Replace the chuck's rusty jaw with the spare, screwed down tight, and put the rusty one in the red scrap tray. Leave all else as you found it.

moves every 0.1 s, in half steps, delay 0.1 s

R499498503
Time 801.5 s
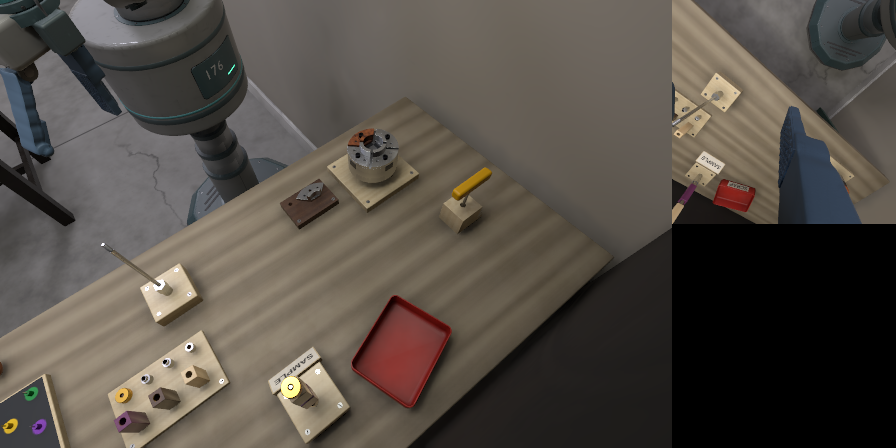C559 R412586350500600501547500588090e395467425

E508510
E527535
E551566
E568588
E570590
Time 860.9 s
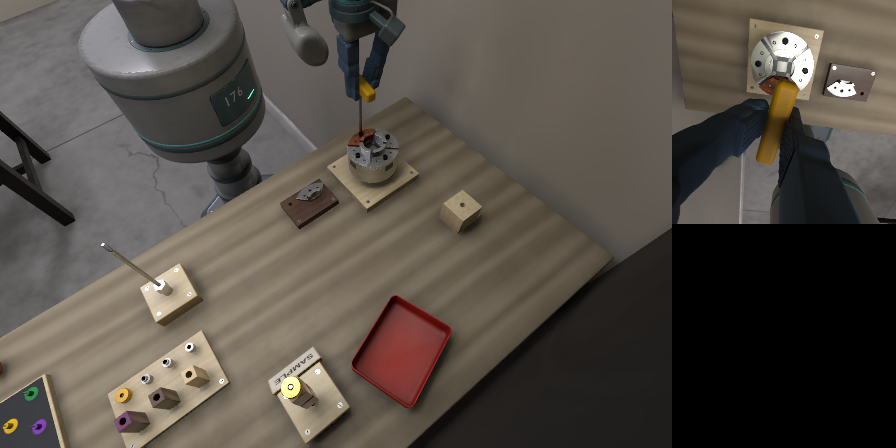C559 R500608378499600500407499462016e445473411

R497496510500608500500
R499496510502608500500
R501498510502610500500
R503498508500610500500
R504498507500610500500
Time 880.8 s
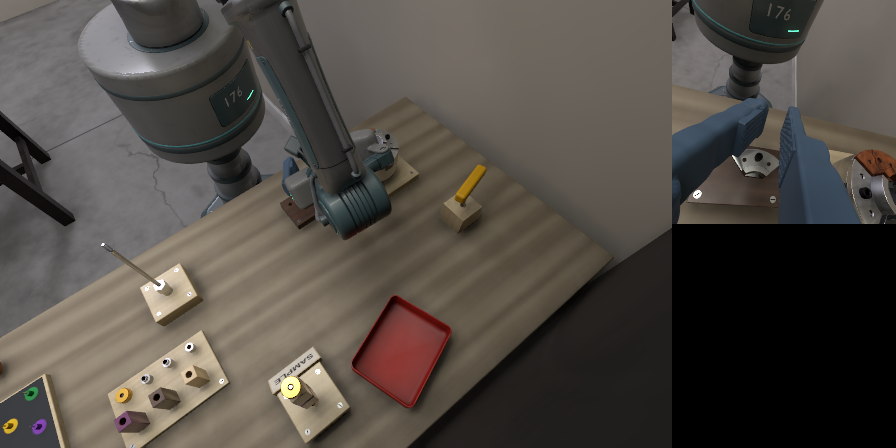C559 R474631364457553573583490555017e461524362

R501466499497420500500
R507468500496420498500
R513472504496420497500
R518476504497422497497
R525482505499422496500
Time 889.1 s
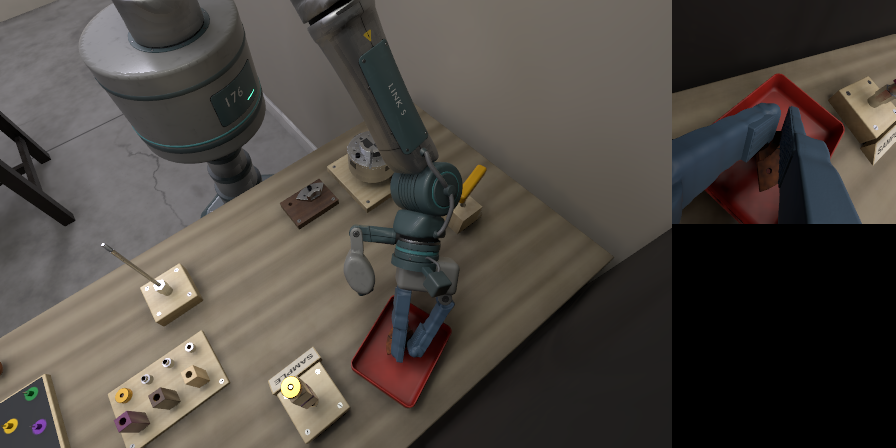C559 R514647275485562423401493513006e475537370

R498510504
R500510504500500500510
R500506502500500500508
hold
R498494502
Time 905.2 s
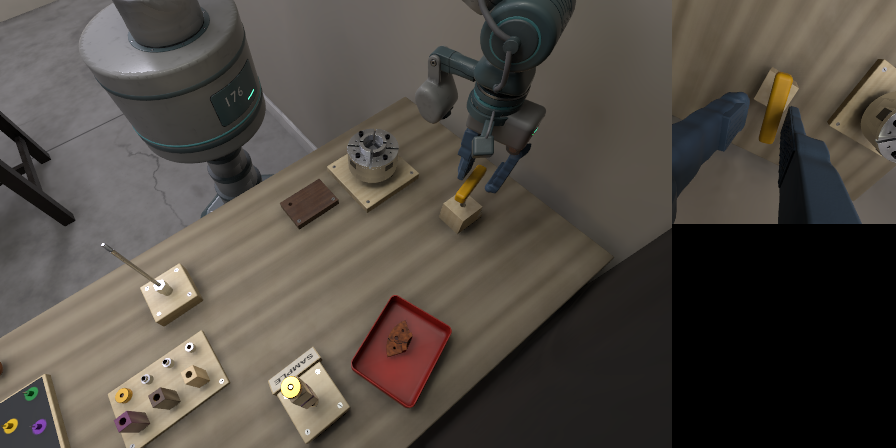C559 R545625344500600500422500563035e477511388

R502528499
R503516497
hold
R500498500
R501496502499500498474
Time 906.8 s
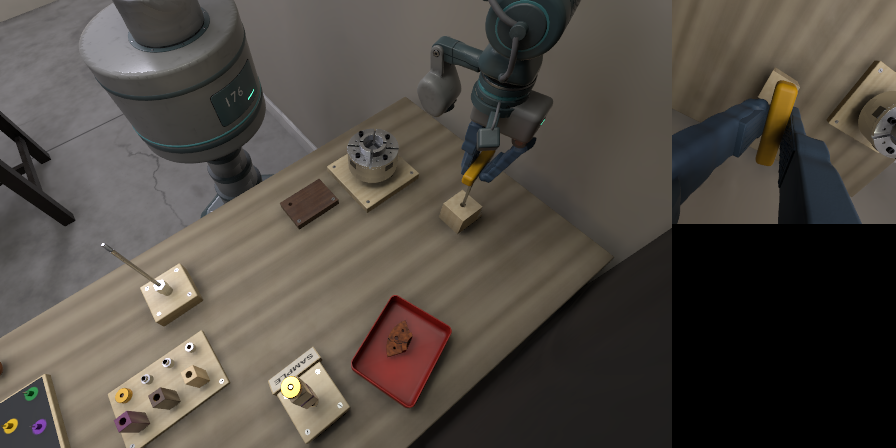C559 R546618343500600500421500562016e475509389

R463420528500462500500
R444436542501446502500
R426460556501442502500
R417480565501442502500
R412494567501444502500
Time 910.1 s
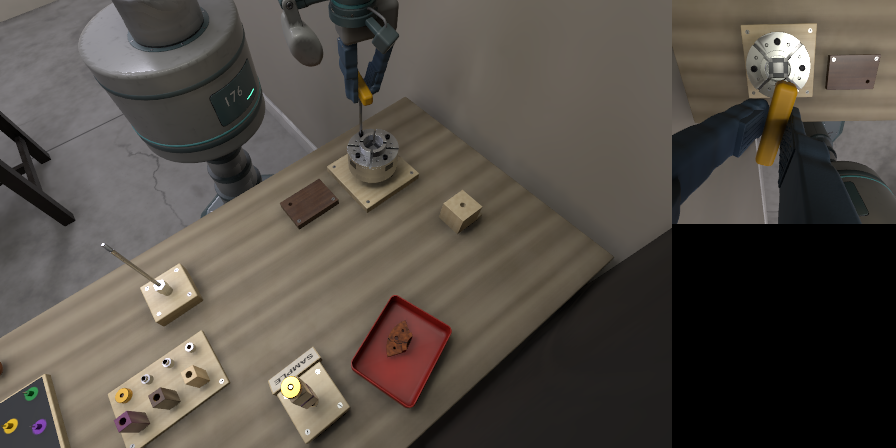C559 R500609378499600501405500468016e446474410

hold
hold
hold
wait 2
R497500503501522498500
R496500505501544498500
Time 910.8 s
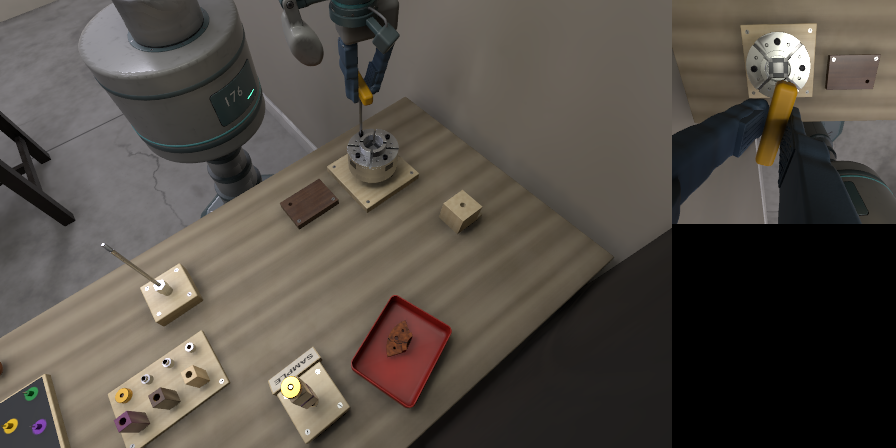C559 R500609378499600501405500470016e446474410

R497500505500556500500
R499500506502562500500
R498500506502566500500
R498500506500566500500
R499500506500566500500
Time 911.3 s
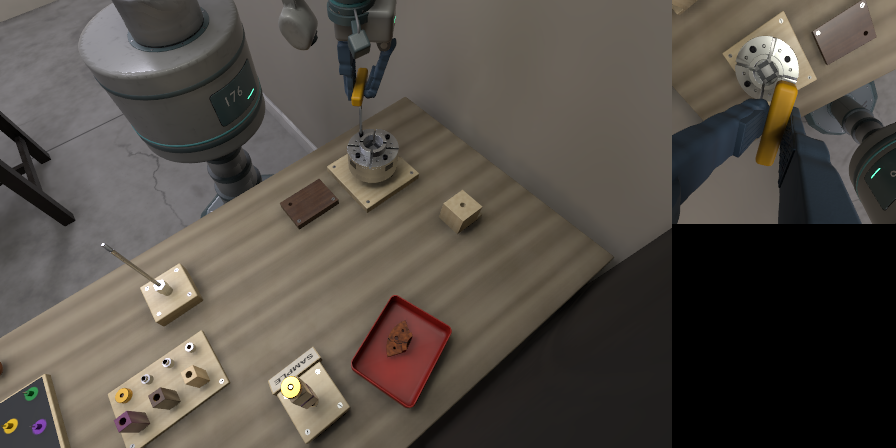C559 R500609379500600501403500525016e445473411

R500500506500564500500
R500500504502560499500
R500500504502550499500
R500502503
R499504501500504500500
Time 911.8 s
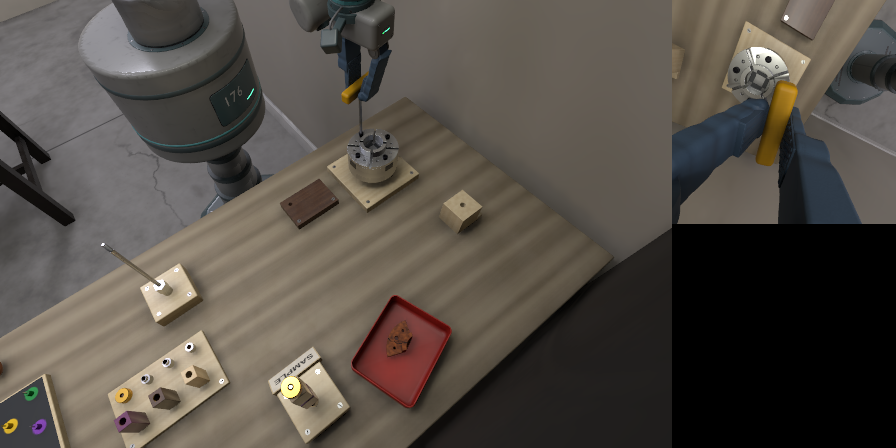C559 R500609380501600501428500569016e445473411

hold
hold
R499500501
R497498503500502500500
R498496504500514500500
R498496504500526500500
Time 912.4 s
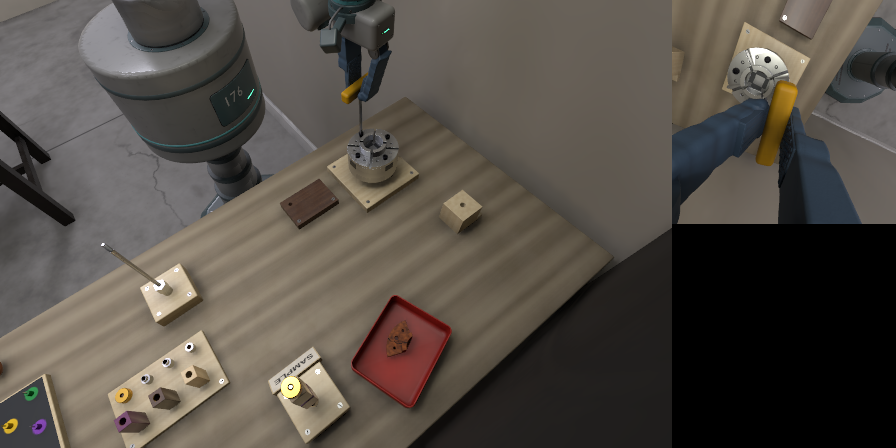C559 R500609380501600501429500570016e445473411

R499500501501520499500
R499504502
hold
hold
R499500502500500500500
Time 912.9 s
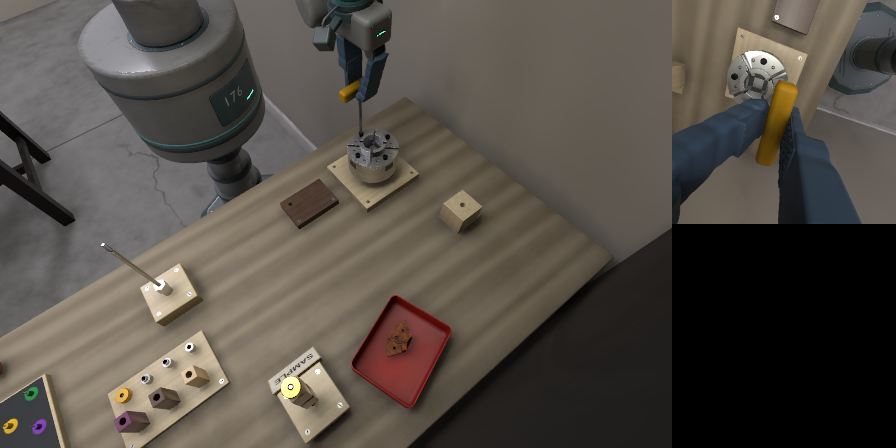C559 R500609380501600501437500578016e445473411

R499498502500502500500
R499496502500516500500
R500496503500526500500
R499500502500520500500
R499504502
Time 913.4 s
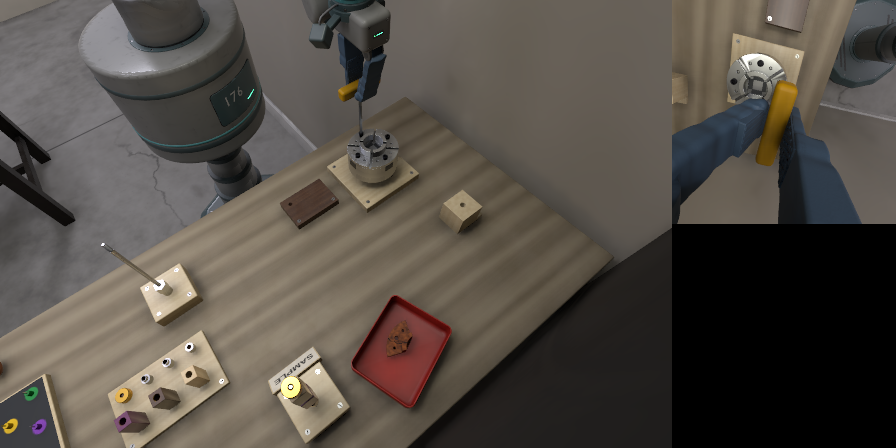C559 R501609380501600501447500585016e445473412

hold
hold
R497500501
R496498502500502500500
R498496503500516500500
R499496502500526500500
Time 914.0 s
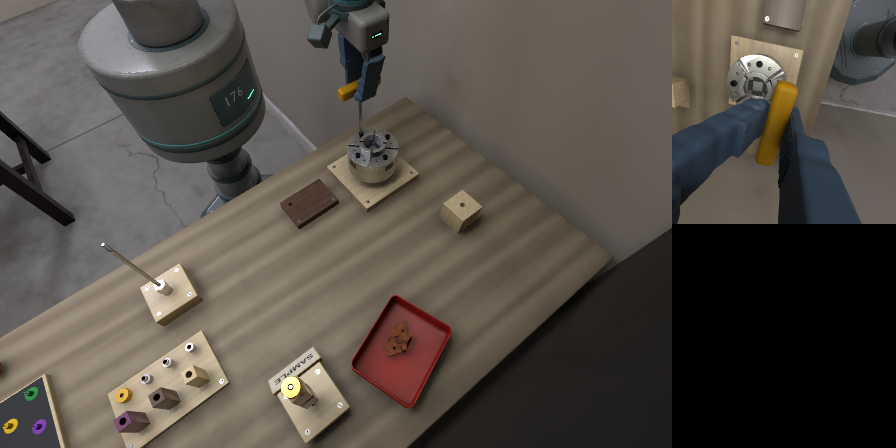C559 R500609380501600501451500587016e445473412

R499500502500520500500
R499504502
hold
hold
R497500501
R497496501500502500500
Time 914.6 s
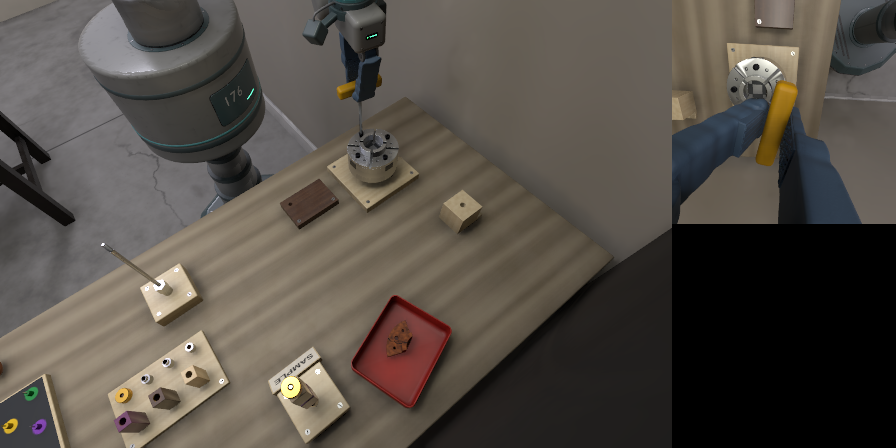C559 R501609380501600500461500592016e445473412

R499496502500514500500
R499498502500526500500
R499500502500520500500
R498502501
R498502501
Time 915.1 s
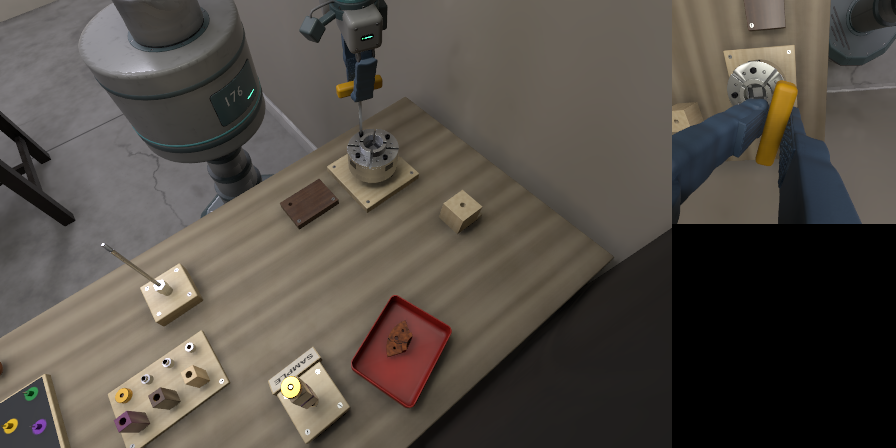C559 R501609381501600500474500597016e445473412

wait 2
R498500501
R498496501500502500500
R499496502500516500500
R499496502500528500500
R500500500500520500500
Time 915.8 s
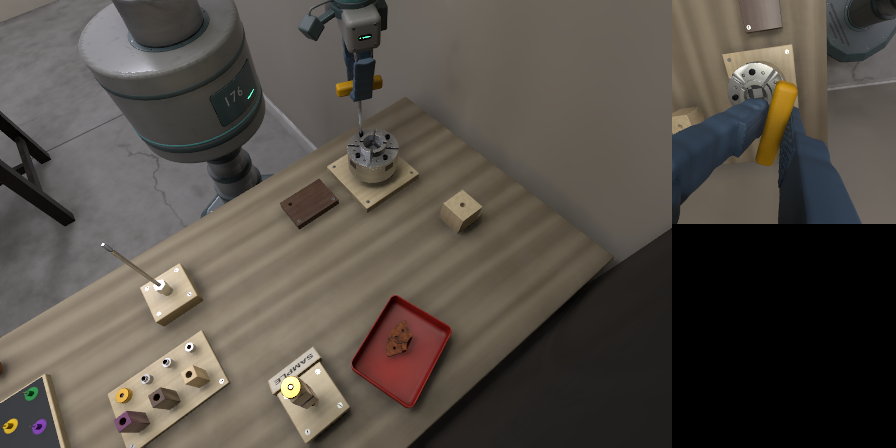C559 R501609381501600500482500598016e445473412

R500504500
hold
R498502502500500500500
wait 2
R498500502
R498496500500502500500
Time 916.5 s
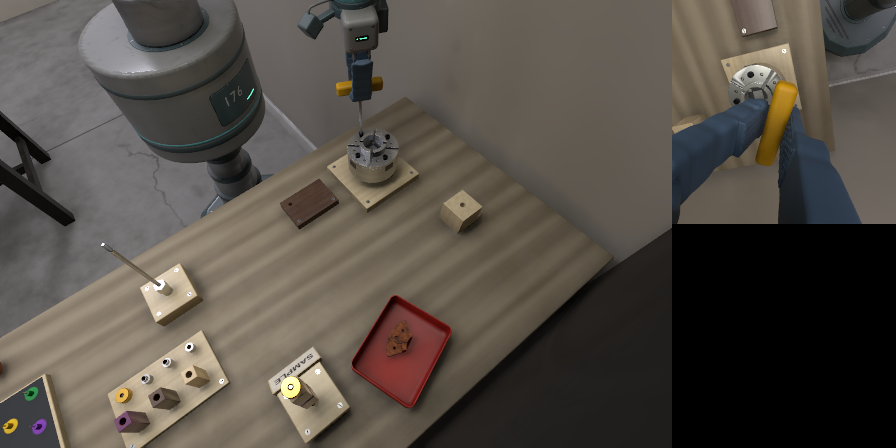C559 R501609381501600500488500599016e446473412

R498494500500514500500
R500496502500526500500
R500500502500520500500
R500504502
R498502500
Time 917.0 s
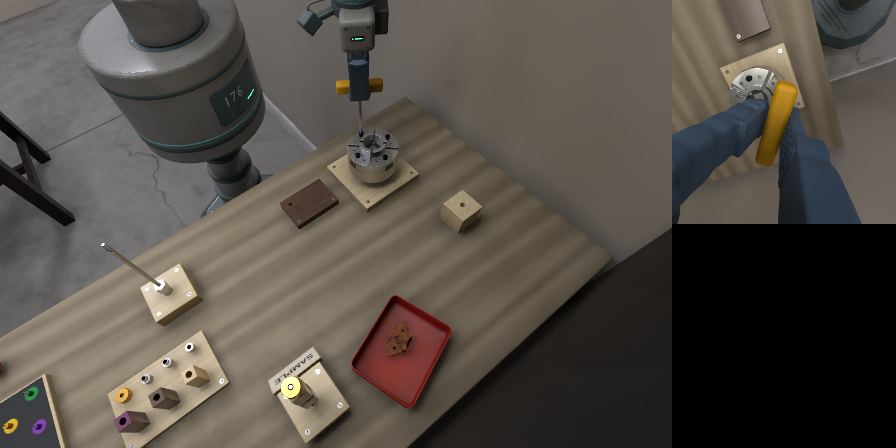C559 R502609381501600500501500600016e446473412

hold
hold
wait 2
R496498500
hold
R496498500500502500500
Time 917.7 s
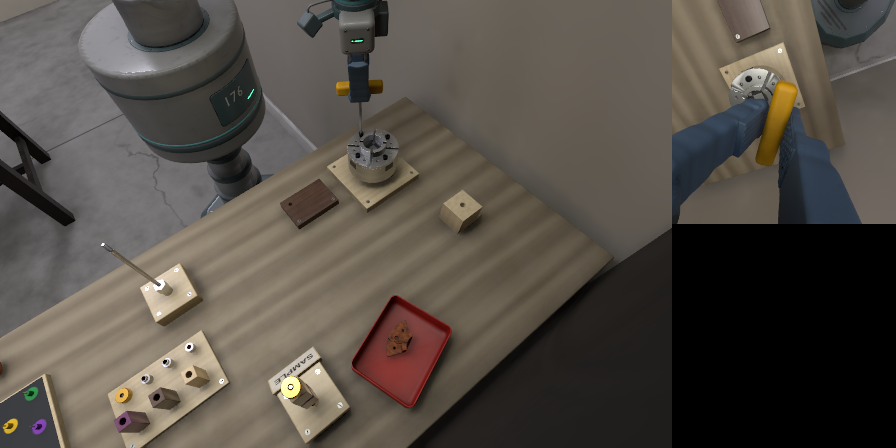C559 R502610381501600500501500600016e446473412

hold
hold
R500500502498520502500
R502500502498544502500
R504500500500572500500
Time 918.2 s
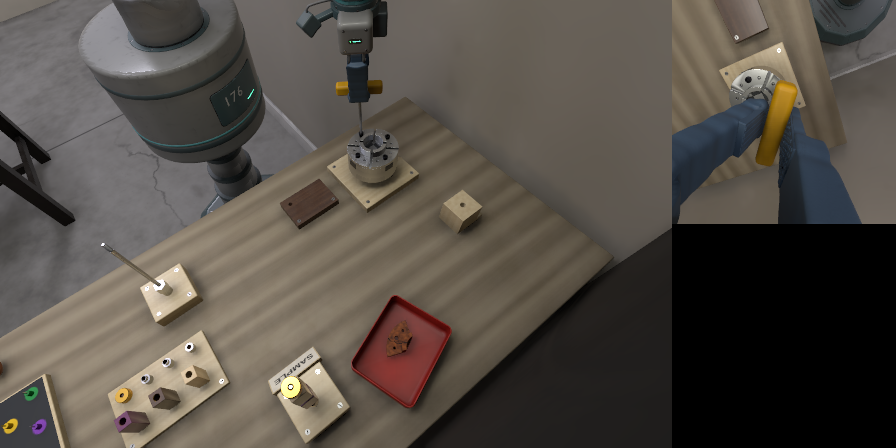C559 R502610381501600500508500600016e446473412

R504500497502594498500
R505500496500604500500
R504500495500606500500
R503500495499606498500
R500500493498608499500
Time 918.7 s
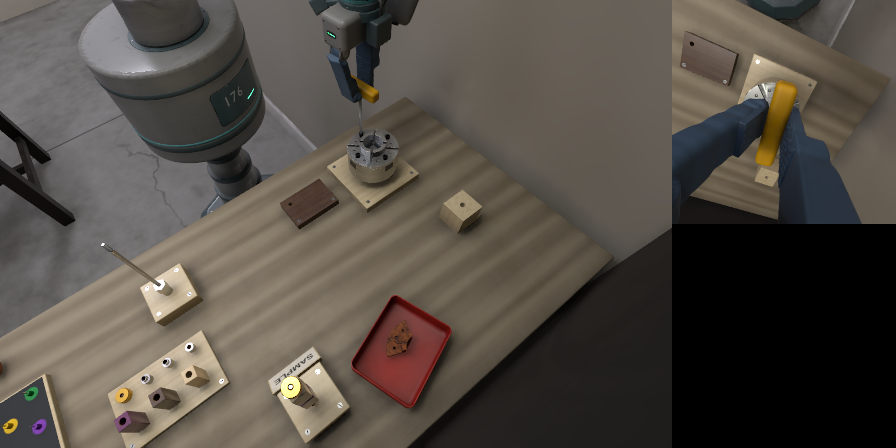C559 R503610380500600499579500561016e447474411

R500500491498608499500
R498500491500606500500
R496500492498606500500
R497500492498602500500
R495500493498582501500
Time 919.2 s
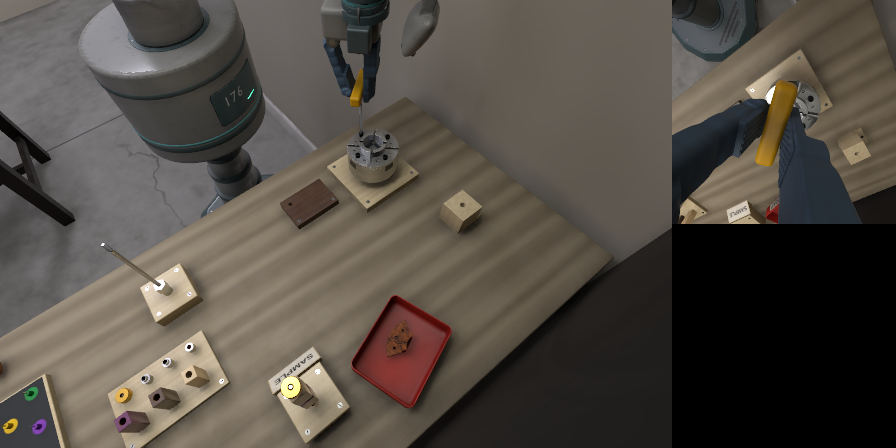C559 R504610378500600500594500466016e448475410

R495498496498556501500
R496494498
R497488500497500500500
R497488500497478500500
R499492501499458501500
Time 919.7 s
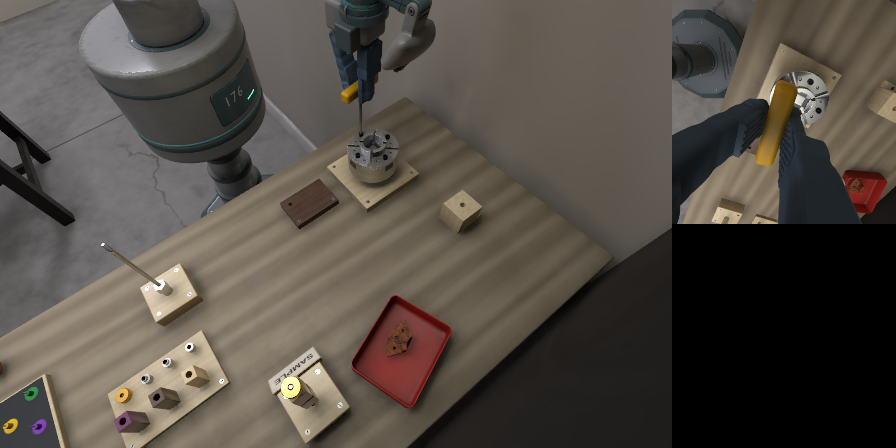C559 R503609377499600500572500430016e447474410

R502496506500428500500
R503496508500402500500
R498496510500388500500
R496498509500386500500
R496498508500386500500
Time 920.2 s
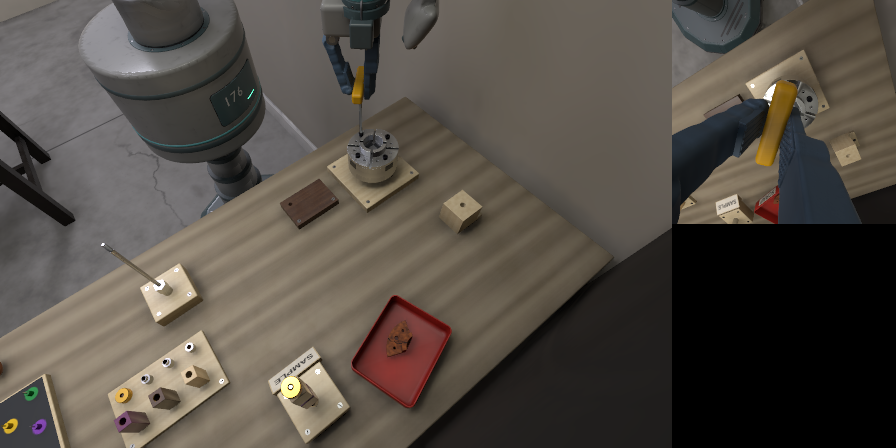C559 R504608378500600499600500496016e447474411

R495498507500386500500
R493498508500386500500
R491498506500386500500
R490496504500386500500
R489496502500386500500
